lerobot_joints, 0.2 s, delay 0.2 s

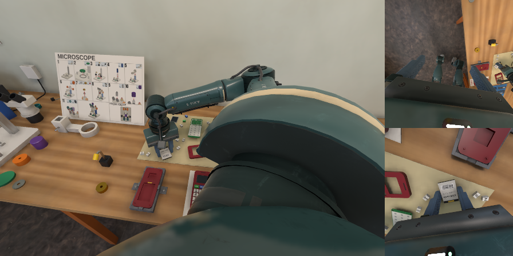R joints 55 72 -74 114 -106 79 -107, 378 -339 796, 0 0 -100, 53 85 0, 40. L joints 121 24 -98 83 -63 98 -122, 471 96 1120, 0 0 -100, 0 -100 0, 110. Torso joints 353. Base. Head -57 43. Camera 75 -69 1286, 40 -61 -68, -84 -55 0
{"right_j1.pos": 55.2, "right_j2.pos": 72.3, "right_j3.pos": -73.6, "right_j4.pos": 113.6, "right_j5.pos": -106.1, "right_j6.pos": 78.8, "right_j7.pos": -106.5, "right_grip.pos": 36, "left_j1.pos": 121.1, "left_j2.pos": 24.3, "left_j3.pos": -98.4, "left_j4.pos": 82.7, "left_j5.pos": -62.6, "left_j6.pos": 98.2, "left_j7.pos": -121.7, "left_grip.pos": 100, "t1.pos": 353.2, "forward.pos": 0.0, "left.pos": 0.0, "turn_left.pos": 0.0, "pan.pos": -56.9, "tilt.pos": 43.0}

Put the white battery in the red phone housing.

{"right_j1.pos": 56.2, "right_j2.pos": 72.8, "right_j3.pos": -72.8, "right_j4.pos": 114.5, "right_j5.pos": -105.1, "right_j6.pos": 80.2, "right_j7.pos": -106.5, "right_grip.pos": 29, "left_j1.pos": 121.1, "left_j2.pos": 24.3, "left_j3.pos": -98.4, "left_j4.pos": 82.8, "left_j5.pos": -62.6, "left_j6.pos": 98.2, "left_j7.pos": -121.6, "left_grip.pos": 100, "t1.pos": 353.2, "forward.pos": -0.1, "left.pos": 0.2, "turn_left.pos": 0.0, "pan.pos": -56.8, "tilt.pos": 43.0}
